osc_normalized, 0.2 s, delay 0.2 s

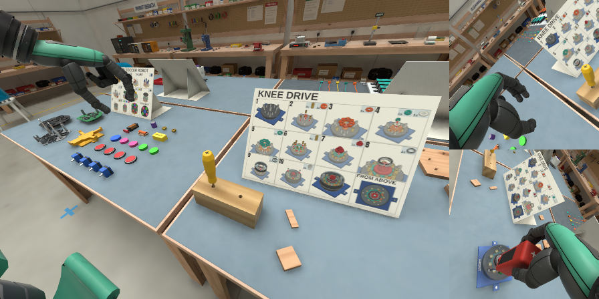R 390 -450 1070, 0 0 -100, 55 83 0, 35, tips 16 20 124, 23 71 125, 7 71 126, -10 43 56, -22 42 51. L 373 432 1121, 17 -6 -98, -92 34 -18, 40, tips 15 -19 125, 23 -75 126, 6 -74 125, -10 -41 66, -21 -39 60. Base. Head 27 28. Camera 170 42 1240, 67 41 -62, 45 -89 -9

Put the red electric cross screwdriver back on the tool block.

[0.016, 0.295, 0.044, 0.002, 0.003, -0.129, 0.58, 0.000, 0.000, 0.000, 0.000, 0.000, 0.000, 0.000, 0.000, 0.000, 0.000, 0.000, 0.000, 0.000, 0.000, 0.000, 0.000, 0.000, 0.000, 0.000, 0.000, 0.000, 0.16, 0.000, 0.000, 0.000, 0.000, 0.000, 0.000, 0.000, 0.000, 0.000, 0.000, 0.000, 0.000, 0.000, 0.000, 0.000, 0.000, 0.000, 0.000, 0.000, 0.000]
